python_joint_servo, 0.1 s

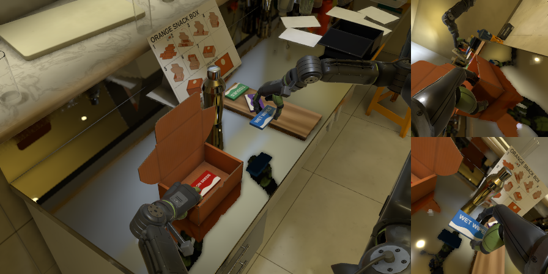R joints 61 63 -60 108 54 -70 45, 525 -301 119, 1 0 -100, 100 -1 1, 45, tips 15 16 124, 24 76 125, 6 76 125, -10 42 56, -22 42 51. L joints 59 43 -67 79 122 -54 -93, 538 120 56, 29 -36 -89, 17 93 -32, 33, tips 15 -23 125, 24 -71 126, 6 -71 125, -10 -40 67, -21 -39 60. Torso joints 387. Base. Camera 115 620 911, 43 -60 -67, -82 -58 -1
right.servo_j([1.072, 1.091, -1.043, 1.889, 0.938, -1.228, 0.781])
right.gripper.move(0.045)
right.move_thumb(0.015, 0.016, 0.124)
right.move_index(0.024, 0.076, 0.125)
right.move_middle(0.006, 0.076, 0.125)
right.move_ring(-0.010, 0.042, 0.056)
right.move_little(-0.022, 0.042, 0.051)
left.servo_j([1.032, 0.756, -1.168, 1.373, 2.131, -0.949, -1.616])
left.gripper.move(0.033)
left.move_thumb(0.015, -0.023, 0.125)
left.move_index(0.024, -0.071, 0.126)
left.move_middle(0.006, -0.071, 0.125)
left.move_ring(-0.010, -0.040, 0.067)
left.move_little(-0.021, -0.039, 0.060)
torso.move(0.387)
base.move(0.000, 0.000, 0.000)

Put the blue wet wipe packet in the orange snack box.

right.servo_j([1.110, 0.966, -1.053, 1.920, 0.876, -1.354, 0.882])
right.gripper.move(0.030)
right.move_thumb(0.016, 0.037, 0.121)
right.move_index(0.023, 0.065, 0.123)
right.move_middle(0.005, 0.065, 0.122)
right.move_ring(-0.011, 0.043, 0.055)
right.move_little(-0.021, 0.041, 0.051)
left.move_thumb(0.015, -0.024, 0.124)
left.move_little(-0.021, -0.039, 0.059)
